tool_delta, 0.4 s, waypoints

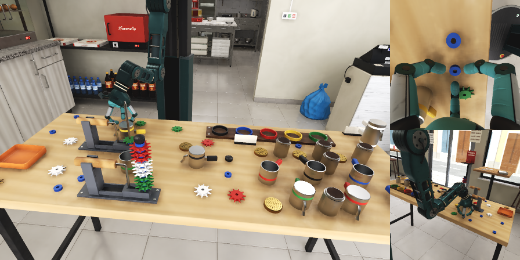R -319 510 918, 1 100 0, 73 -1 69, 39, tips 0 -28 137, 24 14 137, -24 14 137. Base. Camera 521, 1 51 86, 100 -3 0

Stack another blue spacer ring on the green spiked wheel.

R500500512500500500497t500502500i500500500m501499500
